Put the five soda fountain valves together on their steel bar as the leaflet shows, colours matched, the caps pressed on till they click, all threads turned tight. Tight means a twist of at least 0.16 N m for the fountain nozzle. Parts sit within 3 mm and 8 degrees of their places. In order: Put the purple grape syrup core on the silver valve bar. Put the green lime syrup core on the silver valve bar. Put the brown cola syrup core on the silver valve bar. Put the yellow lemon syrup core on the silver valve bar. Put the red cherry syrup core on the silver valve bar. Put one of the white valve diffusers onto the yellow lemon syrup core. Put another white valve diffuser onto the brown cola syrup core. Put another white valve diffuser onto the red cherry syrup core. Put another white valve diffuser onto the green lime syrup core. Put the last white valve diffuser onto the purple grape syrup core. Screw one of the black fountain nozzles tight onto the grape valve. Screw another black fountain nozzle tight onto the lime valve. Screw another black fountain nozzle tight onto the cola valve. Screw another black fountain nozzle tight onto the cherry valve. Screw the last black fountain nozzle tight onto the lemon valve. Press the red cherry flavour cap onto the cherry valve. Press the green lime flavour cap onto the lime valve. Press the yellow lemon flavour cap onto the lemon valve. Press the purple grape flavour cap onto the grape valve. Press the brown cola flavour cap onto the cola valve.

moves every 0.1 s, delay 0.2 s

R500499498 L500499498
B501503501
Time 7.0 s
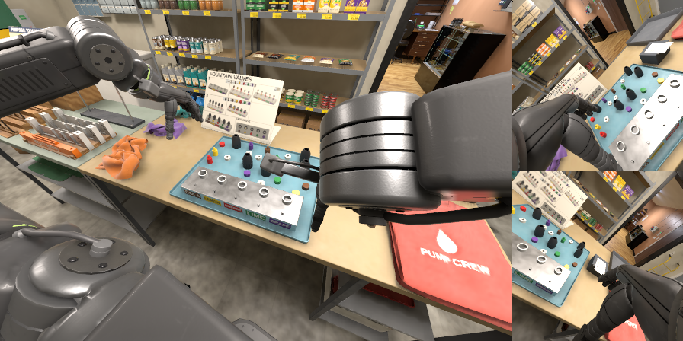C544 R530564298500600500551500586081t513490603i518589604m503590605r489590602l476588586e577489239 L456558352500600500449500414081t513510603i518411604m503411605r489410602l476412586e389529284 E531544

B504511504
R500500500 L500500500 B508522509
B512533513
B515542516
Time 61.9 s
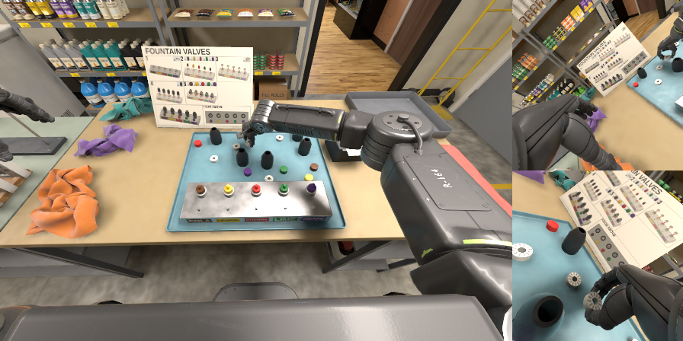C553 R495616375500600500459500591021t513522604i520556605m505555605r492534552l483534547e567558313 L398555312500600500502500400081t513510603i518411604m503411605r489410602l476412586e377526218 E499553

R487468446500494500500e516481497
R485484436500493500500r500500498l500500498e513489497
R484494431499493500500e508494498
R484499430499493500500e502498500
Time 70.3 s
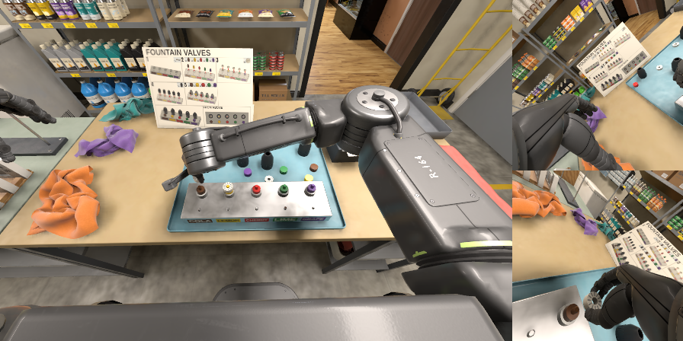C553 R460603322500600501442499582021t513523604i520557605m506556604r491535548l482535543e548547315 L399555313500600500502500400081t513510603i518411604m503411605r489410602l476412586e377526219 E499553

hold
hold
hold
R502504499
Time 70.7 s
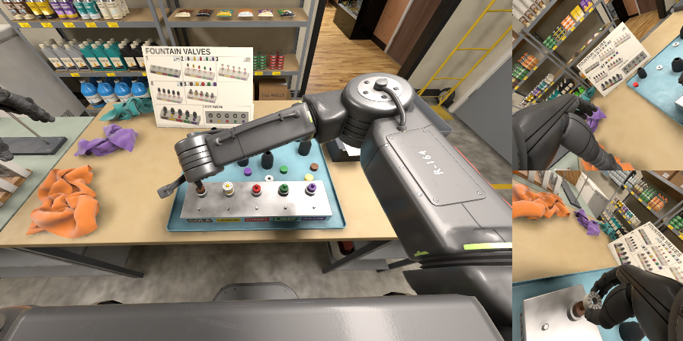C553 R460603320500600500442500582021t513523604i520557605m506556604r491535547l482535543e548544314 L399555313500600500502500400081t513510603i518411604m503411605r489410602l476412586e377525219 E499553

R502509498
R502512498
R501511499
R501511499
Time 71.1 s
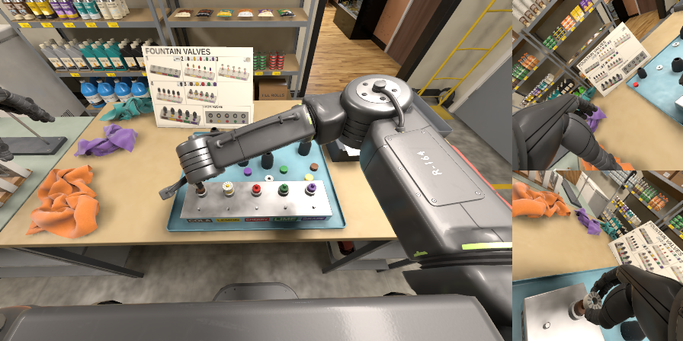C553 R460605320500600500442500582021t513523604i520557605m506556604r491535547l482535543e548546314 L399555313500600500502500400081t513510603i518411604m503411605r489410602l476412586e377525219 E499553

R501511499t503514496i498491498r500501500
R501509499
R501506499
R501503499
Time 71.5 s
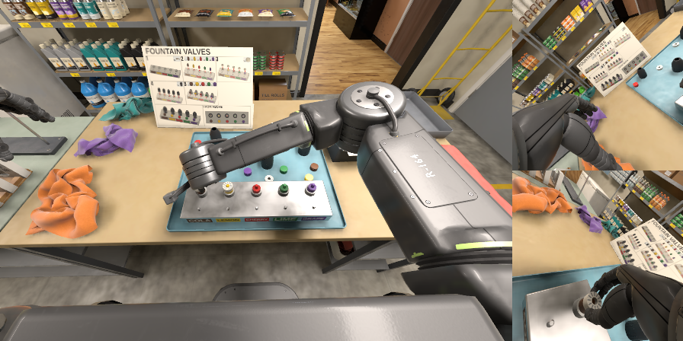C553 R460609320500600500442500582021t514523604i520557605m506556604r491536547l482535543e547549314 L399555313500600500502500400081t513510603i518411604m503411605r489410602l476412586e377525219 E499553

hold
hold
Rt501511497i499493498m500496499
R501500499500499500500t500504499i500498499m500499499
Rt500499500i500501500m500501500
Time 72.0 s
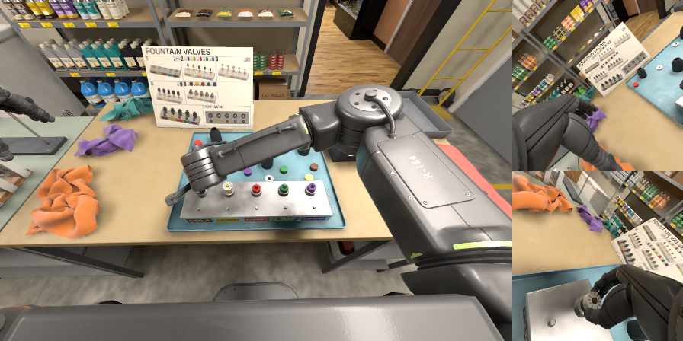C553 R460610320500600500442500582021t514523604i520557605m505556604r492536547l482535543e547549315 L399555313500600500502500400081t513510603i518411604m503411605r489410602l476412586e377525219 E499553

R501499499500500500500t500499500i500501500m500501500
R501494500t500498500i500502500m500502500
R502488502t500498500i500502500m500503500
R506482513t500494500i500506500m500506500r500499501l500499501
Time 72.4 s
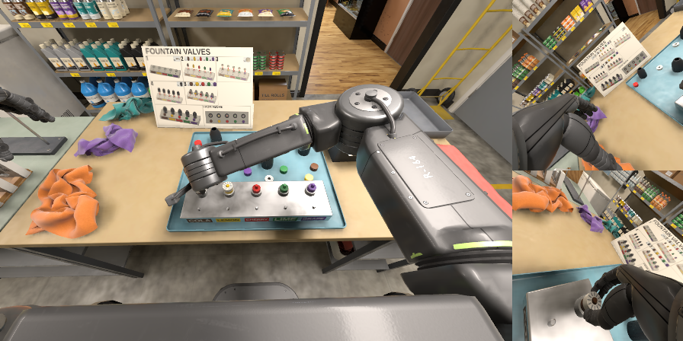C553 R460610320500600500442500581025t514521604i520559605m505557604r492536547l482535543e547549315 L399555313500600500502500400081t513510603i518411604m503411605r489410602l476412586e377525219 E499553

R511479527t500489500i500510500m500511501r500500503e513486500
R518484546t499490500i500509500r500499504l500498504e521489500
R524491560l500499503e523495500
R527496569m500502500r500498504l501499505e521502500
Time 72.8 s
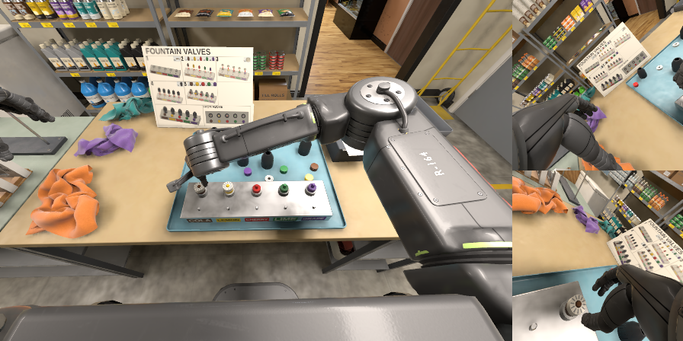C553 R463604326500600500442500581041t513513605i520567605m506566605r492536549l481534544e550546315 L399555313500600500502500400081t513510603i518411604m503411605r489410602l476412586e377525219 E499553

R528498571m500501500r500499504e516505500
R528499572r500499503l501500503e509505500
R527500571r500500502
R526502566l500500501
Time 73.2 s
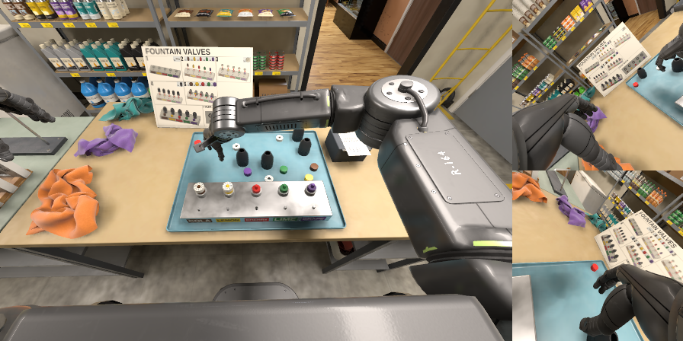C553 R471603350501600499442501581049t513509604i520570605m506570605r492534554l482533549e558546314 L399555312500600500502500400081t513510603i518411604m503411605r489410602l476412586e377525218 E499553

R523505557
R517511541
R510516525
R505514511
